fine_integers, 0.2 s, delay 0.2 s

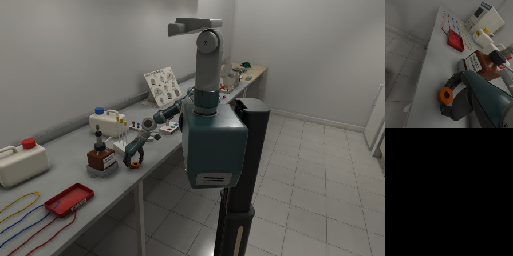R 319 -412 19, 0 0 -100, 82 57 0, 41, tips 15 18 124, 24 74 125, 7 73 125, -10 43 56, -22 42 51. Base. Camera 179 655 745, -13 -89 -43, -99 11 5
31921,-41221,1857,-14600,-27779,10,4058,1520,1818,12385,2350,7441,12480,662,7310,12470,-1030,4320,5607,-2198,4157,5063,0,0,0

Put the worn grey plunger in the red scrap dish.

32231,-41170,9715,-14815,-27428,-178,5038,1523,1396,12384,2352,7915,12481,662,7956,12471,-1024,4126,6248,-2146,3975,5671,-9,-10,-1
